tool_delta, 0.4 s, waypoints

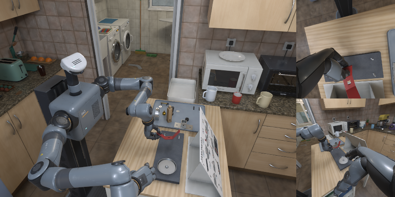R -51 708 498, -32 76 56, 87 1 49, 96, tips 17 -13 122, 29 106 123, 6 107 125, -18 107 121. L 61 836 853, 76 61 21, 58 -79 19, 0, tips 17 -39 123, 24 -53 124, 6 -52 124, -14 -43 56. Base. Camera 1005, 0 56 83, 100 0 0

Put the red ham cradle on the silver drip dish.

R501500499500500500500t500500500i500500500m500500500r500500500 L395429501487515530500t505469484i499517492m500514491r500500500 B500500500
